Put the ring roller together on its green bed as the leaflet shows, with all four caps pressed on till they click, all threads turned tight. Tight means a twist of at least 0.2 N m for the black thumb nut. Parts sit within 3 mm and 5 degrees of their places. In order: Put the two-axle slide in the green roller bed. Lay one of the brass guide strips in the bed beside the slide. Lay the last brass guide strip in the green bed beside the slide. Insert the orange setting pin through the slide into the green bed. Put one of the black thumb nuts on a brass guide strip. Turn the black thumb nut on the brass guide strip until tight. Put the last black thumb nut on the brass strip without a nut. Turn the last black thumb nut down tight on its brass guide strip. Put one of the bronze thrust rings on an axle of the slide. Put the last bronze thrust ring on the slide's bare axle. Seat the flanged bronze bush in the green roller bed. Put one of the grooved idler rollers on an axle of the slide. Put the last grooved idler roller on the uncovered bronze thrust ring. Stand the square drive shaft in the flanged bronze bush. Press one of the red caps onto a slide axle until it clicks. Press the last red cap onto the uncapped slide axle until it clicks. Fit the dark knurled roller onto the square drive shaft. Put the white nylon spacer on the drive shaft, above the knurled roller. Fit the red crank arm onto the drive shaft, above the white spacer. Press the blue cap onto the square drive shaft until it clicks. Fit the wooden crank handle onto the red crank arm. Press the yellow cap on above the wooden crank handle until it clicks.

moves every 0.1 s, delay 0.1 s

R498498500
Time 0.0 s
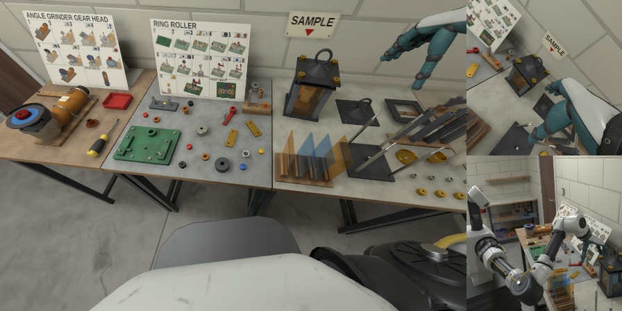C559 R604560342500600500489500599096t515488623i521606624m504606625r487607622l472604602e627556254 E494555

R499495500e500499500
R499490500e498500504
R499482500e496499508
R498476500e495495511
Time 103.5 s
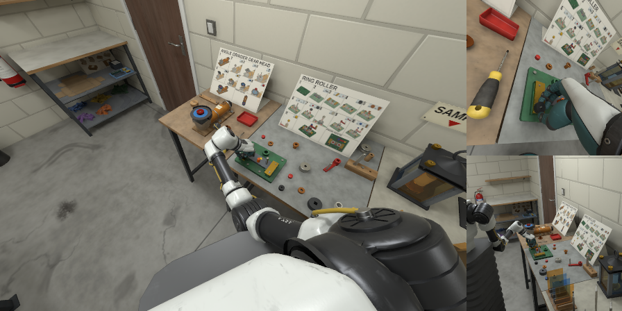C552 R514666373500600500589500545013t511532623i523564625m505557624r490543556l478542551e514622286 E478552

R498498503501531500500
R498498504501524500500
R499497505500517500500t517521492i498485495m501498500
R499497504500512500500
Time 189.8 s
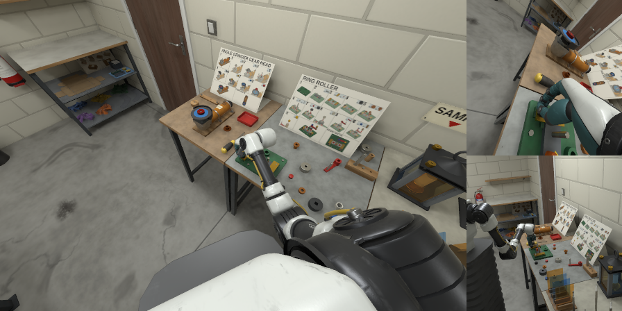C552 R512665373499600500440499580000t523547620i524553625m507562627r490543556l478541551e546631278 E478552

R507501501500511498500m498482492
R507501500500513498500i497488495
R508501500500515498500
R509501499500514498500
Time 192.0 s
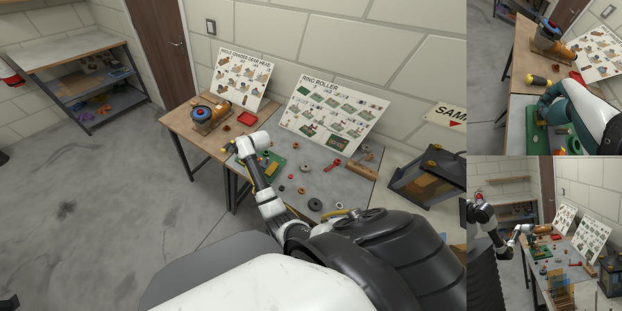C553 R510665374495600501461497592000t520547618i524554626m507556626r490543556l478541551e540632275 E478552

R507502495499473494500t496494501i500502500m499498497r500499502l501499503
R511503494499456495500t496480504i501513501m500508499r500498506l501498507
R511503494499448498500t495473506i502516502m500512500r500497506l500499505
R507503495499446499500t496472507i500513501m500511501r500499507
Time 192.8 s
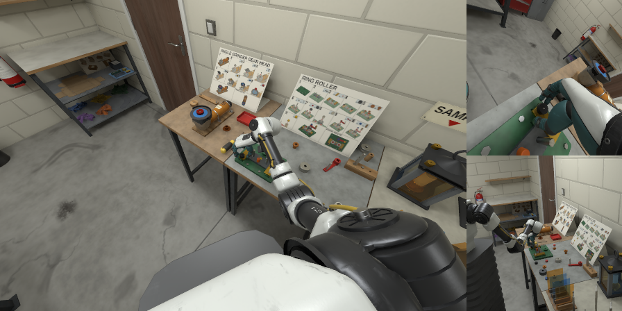C553 R513666373501600500400501504040t514515625i524571627m506569625r490540565l479540558e547619299 E478552

R499497498499451501500t501509499
R500497498500456501500
R500497499500466500500i500499500
R500497499500477500500t500502500
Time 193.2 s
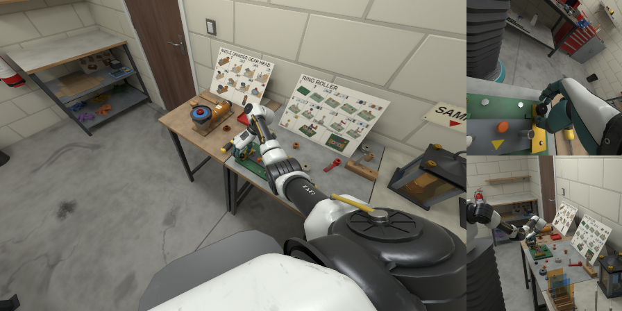C553 R513666373500600501418500443032t515523624i524570626m506569625r490540566l478540559e536605313 E478552

R500497499500489499500
hold
hold
R500498498500500500500t500501501i500496500m500497500
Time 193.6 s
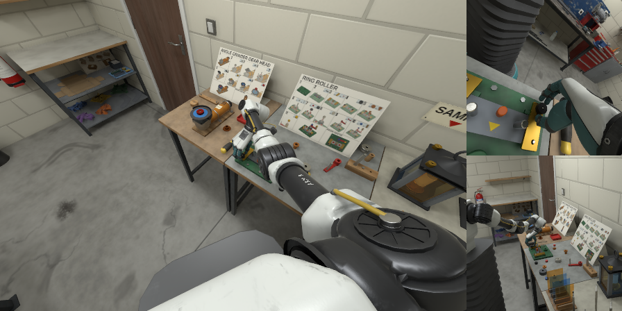C553 R514666373500600500427501432030t515524624i524569626m506569625r490540566l478540559e533601316 E478552

Rt500504501i500493500m500495500
R499498499t500505500i500493500m500495500
Rt500507500i500493500m500495500
Rt500506499i500498499m500499499
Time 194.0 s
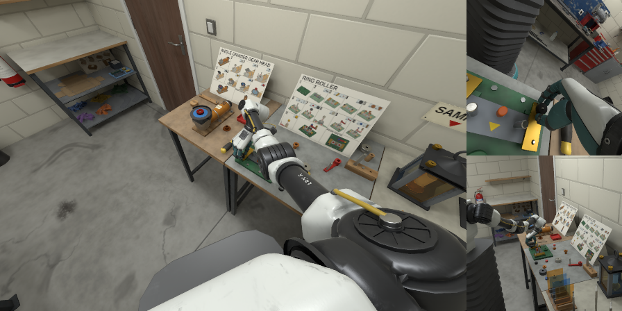C553 R513666373500600500427500432020t515528625i524563626m506564626r490540566l478540559e533600316 E478552

Rt500507498i499495498m500497498
Rt501516495i498491497m500492497r500500497l501500498
Rt502524491i497486495m499488495
Rr500500497l501500497
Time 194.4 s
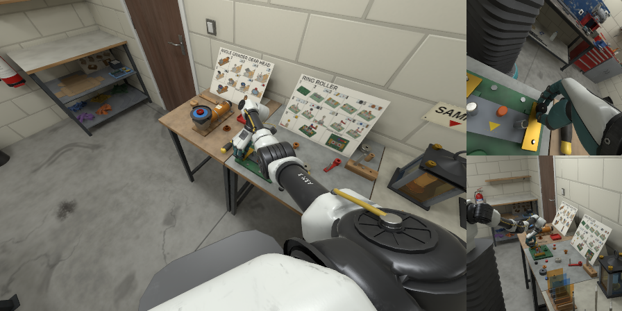C553 R513666373500600500427500432017t515530624i524562626m506563625r490540564l479540558e533600316 E478552

R499498497500506500500t502519494i498488496m499491496r500500497
R499497496500513500500t502516495i498490497m500492497r500500497l500500498
R499497496500520500500t503518494i498489497r500500497l500500498
R499497497500524500500t505521493i498489496m500490496r500500497l500501498
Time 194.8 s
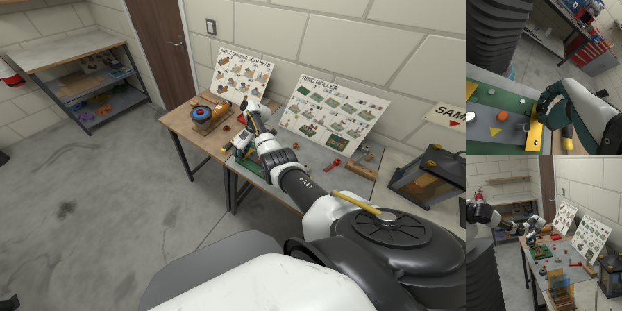C553 R513666372501600500417500444017t512529624i524560625m506563625r491540560l479540555e537607311 E478552

R499497498501527500500t507524492i498489496m500489496l500501498
R498498499501528500500t508525491r500501498l500501498
R498497500501523501500i498491497m499488495l500501498
R498497500500517501500m499487494r499501498
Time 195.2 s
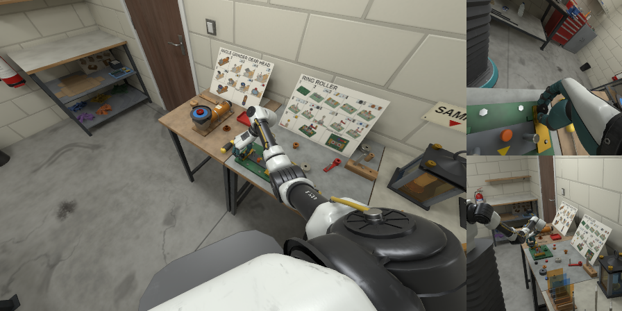C553 R513666372501600500403501476016t511530624i524558625m507565626r491541558l479541552e544616304 E478552

R498498500500512501500
R498498501500511500500t510524492m499486494r499501499
R498497501501510500500
R498497500501510500500t512524492r500502499
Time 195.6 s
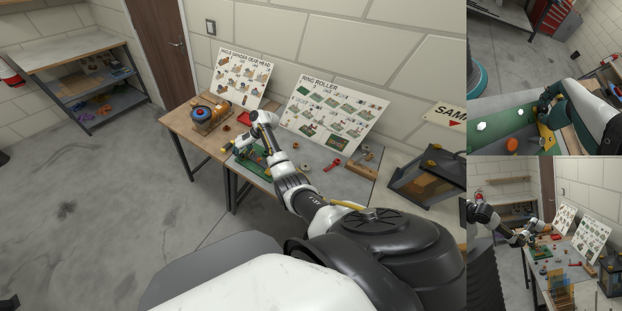C553 R513666372500600500400500491016t510530624i525558625m507564625r490541556l478542551e547619300 E478552

R498497500501510500500
R498498500500511500500t514524491
R498498500500511500500
R498498500500511500500
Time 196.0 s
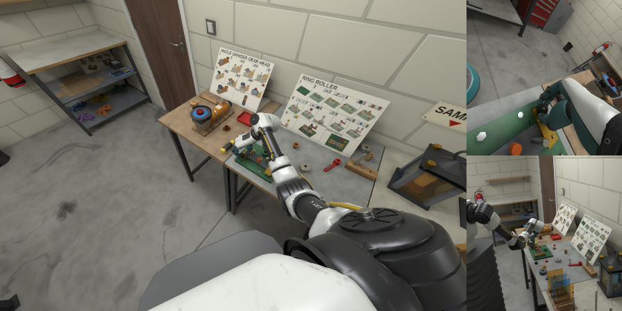C553 R513666372500600499400500505015t516531624i524557625m506564625r490543556l478542551e549621296 E478552

R498498501501511500500
R500497503501511499500t497517494i498494497m499486493
R502497503501516499500t492512496i498493498m499489496
R504498502501523499500m500490496
